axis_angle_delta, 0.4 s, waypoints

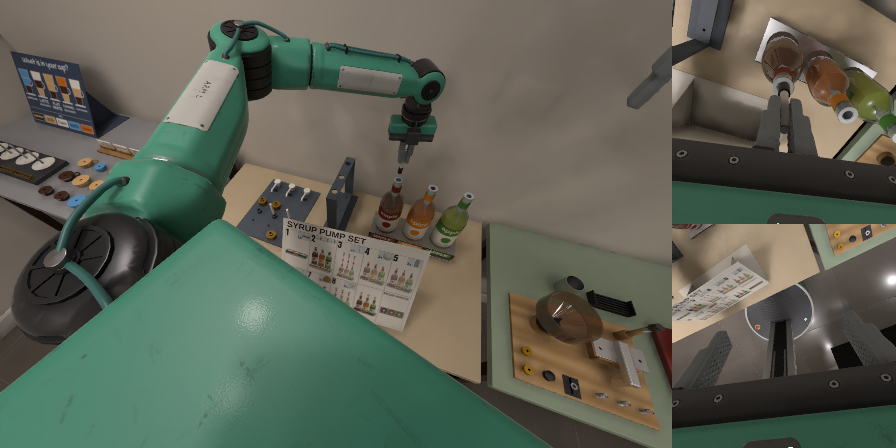R 486 -126 710, 0 0 -100, 0 -100 0, 110. L 684 203 370, 1 -1 -100, 51 -86 1, 8. Base. Head 35 54. Camera 116 42 827, 47 33 -82, 57 -82 0

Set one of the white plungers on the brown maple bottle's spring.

right rotation: 0.11 -0.99 0.03 0.1
left position: -0.8 -0.3 -1.5; rotation: 0.13 0.25 0.96 0.4; gripper: 0.0
base: 0.0 0.0 0.0
